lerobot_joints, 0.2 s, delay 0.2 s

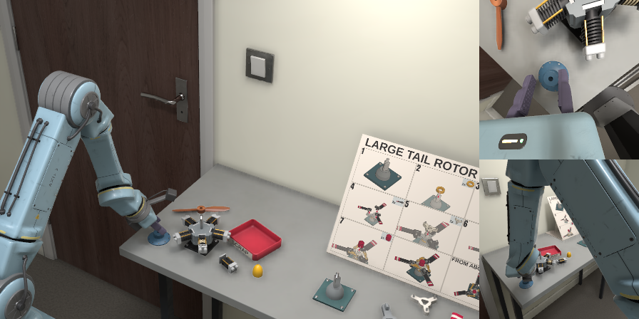R joints -2 36 3 129 -129 30 -29, 540 -29 46, 48 -31 -82, -57 -82 -3, 38. Torso joints 510. Camera -462 -842 1092, 73 42 -54, 51 -86 2
{"j1.pos": -2.1, "j2.pos": 35.9, "j3.pos": 2.9, "j4.pos": 129.2, "j5.pos": -129.2, "j6.pos": 29.5, "j7.pos": -29.4, "grip.pos": 53, "t1.pos": 509.6}

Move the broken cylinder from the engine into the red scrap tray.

{"j1.pos": 11.0, "j2.pos": 28.9, "j3.pos": 12.4, "j4.pos": 128.4, "j5.pos": -116.8, "j6.pos": 22.0, "j7.pos": -4.4, "grip.pos": 53, "t1.pos": 509.5}
